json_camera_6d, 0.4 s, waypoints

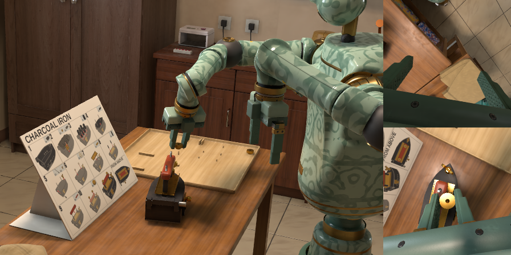R -39 46 1847, -18 78 60, 93 -7 37, 24. L 164 47 1449, -6 94 34, 29 34 -89, 110. Base. Camera 1635, 6 -94 -33
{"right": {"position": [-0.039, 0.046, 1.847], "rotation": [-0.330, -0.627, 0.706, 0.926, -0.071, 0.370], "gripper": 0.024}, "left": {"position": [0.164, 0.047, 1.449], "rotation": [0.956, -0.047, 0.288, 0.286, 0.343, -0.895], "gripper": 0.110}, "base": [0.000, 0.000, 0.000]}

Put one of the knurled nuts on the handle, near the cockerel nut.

{"right": {"position": [-0.047, 0.047, 1.836], "rotation": [-0.364, -0.625, 0.691, 0.908, -0.074, 0.411], "gripper": 0.012}, "left": {"position": [0.165, 0.047, 1.449], "rotation": [0.956, -0.047, 0.288, 0.286, 0.344, -0.894], "gripper": 0.110}, "base": [0.000, 0.000, 0.000]}
